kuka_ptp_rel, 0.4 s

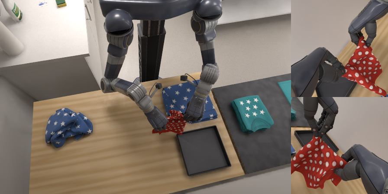R joints 40 33 -54 115 35 -81 6, 486 -90 1000, 15 17 -97, 86 46 21, 0, tips 15 36 125, 21 51 126, 5 50 126, -13 47 121, -27 49 109. L joints 21 36 -44 114 29 -87 12, 483 31 1027, 14 -18 -97, -84 49 -21, 0, tips 20 -41 124, 21 -51 126, 8 -50 125, -13 -47 122, -28 -49 109. Torso joints 609. Base. Camera 682 -234 1852, -39 10 -92, 22 97 1

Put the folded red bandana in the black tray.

R: PTP_REL {A1 -3.69, A2 1.22, A3 -0.26, A4 -0.44, A5 -1.95, A6 -0.71, A7 3.75}
L: PTP_REL {A1 2.41, A2 -0.39, A3 1.08, A4 0.92, A5 1.83, A6 -1.77, A7 -1.86}
